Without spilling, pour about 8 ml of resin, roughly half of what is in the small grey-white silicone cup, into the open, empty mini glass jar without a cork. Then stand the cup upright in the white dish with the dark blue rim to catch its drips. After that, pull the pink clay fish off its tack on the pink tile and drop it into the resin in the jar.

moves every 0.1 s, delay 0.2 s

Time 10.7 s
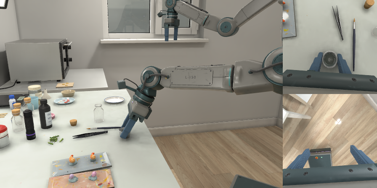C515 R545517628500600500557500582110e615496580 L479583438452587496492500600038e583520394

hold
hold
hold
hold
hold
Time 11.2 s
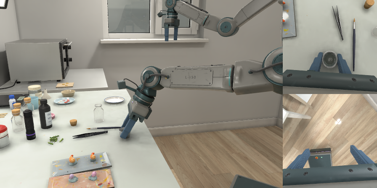C515 R545517628500600500557500582110e615496580 L479583438452587496492500600038e583520394

hold
hold
hold
hold
hold
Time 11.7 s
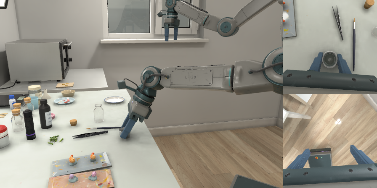C515 R545517628500600500557500582110e615496580 L479583438452587496492500600038e583520394

hold
hold
hold
hold
hold
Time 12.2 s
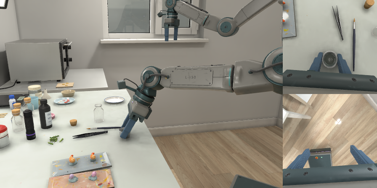C515 R545517628500600500557500582110e615496580 L479583438452587496492500600038e583520394

hold
hold
hold
hold
hold
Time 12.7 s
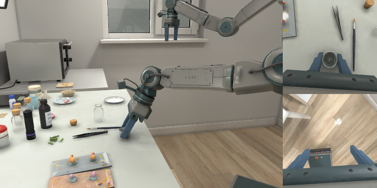C515 R545517628500600500557500582110e615496580 L479583438452587496492500600038e583520394

hold
hold
hold
hold
hold
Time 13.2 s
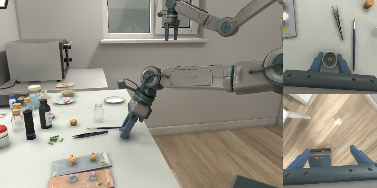C515 R545517628500600500557500582110e615496580 L479583438452587496492500600038e583520394

hold
hold
hold
hold
hold
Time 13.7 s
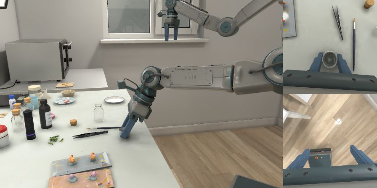C515 R545517628500600500557500582110e615496580 L479583438452587496492500600038e583520394

hold
hold
hold
hold
hold
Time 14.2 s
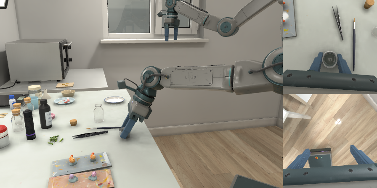C515 R545517628500600500557500582110e615496580 L479583438452587496492500600038e583520394

hold
hold
hold
hold
hold
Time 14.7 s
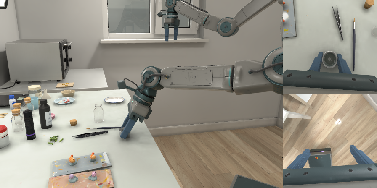C515 R545517628500600500557500582110e615496580 L479583438452587496492500600038e583520394

hold
hold
hold
L501495500
L501490500
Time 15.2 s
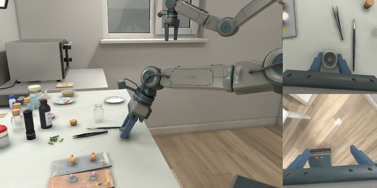C515 R545517628500600500557500582110e615496580 L479583438452587496492500600038e583520394

L501481500
L502473500
L502464501
L500456502
L494450507500501500500
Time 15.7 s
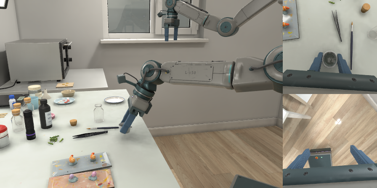C515 R545517628500600500557500582110e615496580 L479576438452587496492500600038e582518391

L487448514500502500500
L476456525500504500500
L467469534500506500500
L460484542500507500500
L457494545499508500500
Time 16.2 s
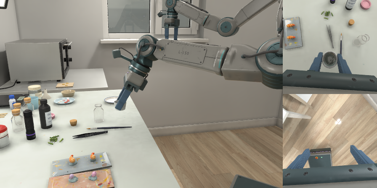C515 R545517628500600500557500582110e615496580 L474558443451587498495500600038e575515390

L457502546499508500500
L458507545500508501500
L462511541500507501500
L466513536500506501500
L472512530500505500500
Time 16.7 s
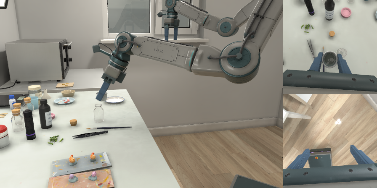C515 R545517628500600500557500582110e615496580 L456558462452588503506500600038e563518414

L478510524500504500500
L484507517500503501500
L490504512
hold
L499499502
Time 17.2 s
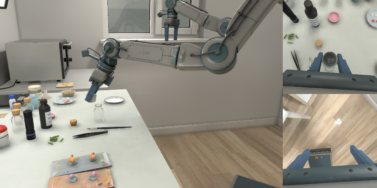C515 R545517628500600500557500582110e615496580 L445563474452588506512501599038e554516431

L501499500
hold
hold
hold
hold
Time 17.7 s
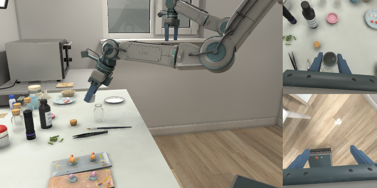C515 R545517628500600500557500582110e615496580 L444564475452587506513500599038e553515433

hold
hold
hold
hold
hold
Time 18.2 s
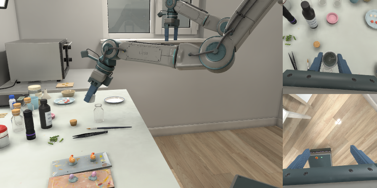C515 R545517628500600500557500582110e615496580 L444564475452587506513500599038e553515433

hold
hold
hold
hold
hold
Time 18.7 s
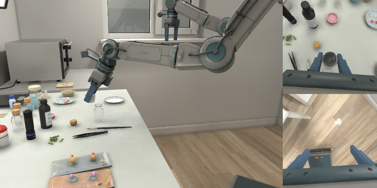C515 R545517628500600500557500582110e615496580 L444564475452587506513500599038e553515433

hold
hold
hold
hold
hold
